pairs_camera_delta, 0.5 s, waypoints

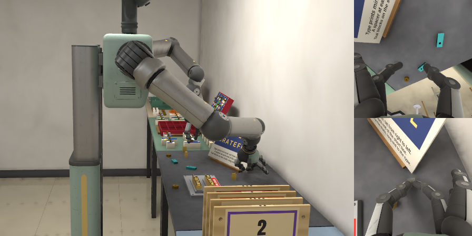R 307 223 1890, 4 63 78, 100 -1 -5, 2, tips 0 -13 145, 23 85 142, 0 7 147, -23 89 140. L 76 98 2063, 0 97 23, -53 20 -83, 44, tips 0 32 145, 23 -103 129, 0 -30 147, -23 -102 129. Base. Camera 611, 2 -98 -19

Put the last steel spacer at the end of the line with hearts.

R: position x=+0 y=-36 z=-35 rotation rx=-0.5 ry=-0.7 rz=+0.3 grip=-2 thumb thumb_x=+0 thumb_y=+5 thumb_z=-2 index index_x=+0 index_y=-3 index_z=+1 middle middle_x=+0 middle_y=-10 middle_z=-4 ring ring_x=+0 ring_y=-3 ring_z=+2 | L: position x=+0 y=+0 z=+0 grip=+1 thumb thumb_x=+0 thumb_y=+0 thumb_z=+0 index index_x=+0 index_y=+1 index_z=+0 middle middle_x=+0 middle_y=+0 middle_z=+0 ring ring_x=+0 ring_y=+1 ring_z=+0 | base forward=+0 left=+0 turn_left=+0.0
